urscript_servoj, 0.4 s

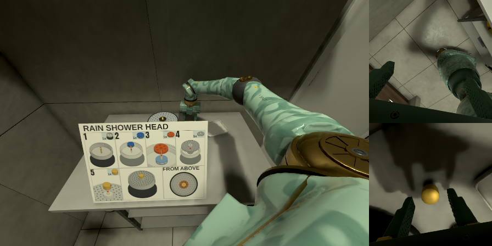R joints 89 49 -104 54 -105 83 -150, 560 -468 35, -1 1 -100, -77 -64 0, 52. L joints 15 138 -3 118 162 -89 44, 344 386 351, 0 0 -100, 0 -100 0, 110. Torso joints 324. Base. Head -41 42. Camera 135 -55 546, 56 -49 -67, -66 -75 0
servoj([1.5471, 0.8582, -1.8225, 0.9390, -1.8387, 1.4453, -2.6193]) # right
rq_move(134) # right
servoj([0.2584, 2.4040, -0.0443, 2.0652, 2.8296, -1.5514, 0.7593]) # left
rq_move(0) # left
set_torso([0.324])
set_base([0.000, 0.000, 0.0000])
set_head([-0.7163, 0.7328])

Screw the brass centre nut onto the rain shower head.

servoj([1.5008, 0.8330, -1.8105, 0.8913, -1.8224, 1.4051, -2.6254]) # right
